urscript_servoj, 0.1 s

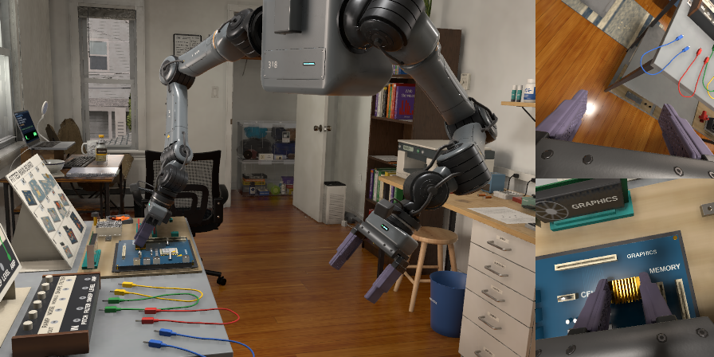R joints 32 74 -105 106 12 -43 -72, 286 -438 53, 44 -19 -88, -38 -92 1, 39. L joints -54 3 38 129 -62 -23 -137, 192 331 171, 53 -28 -80, -8 -96 28, 94. Torso joints 613. Camera 858 932 517, -60 -78 -18, -80 60 3
servoj([0.5516, 1.2830, -1.8402, 1.8465, 0.2060, -0.7454, -1.2570]) # right
rq_move(150) # right
servoj([-0.9338, 0.0601, 0.6670, 2.2431, -1.0780, -0.3966, -2.3987]) # left
rq_move(0) # left
set_torso([0.613])

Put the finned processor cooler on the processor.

servoj([0.5662, 1.3414, -1.8262, 1.9087, 0.1789, -0.7500, -1.2618]) # right
rq_move(42) # right
servoj([-0.9337, 0.0590, 0.6660, 2.2430, -1.0774, -0.3972, -2.3998]) # left
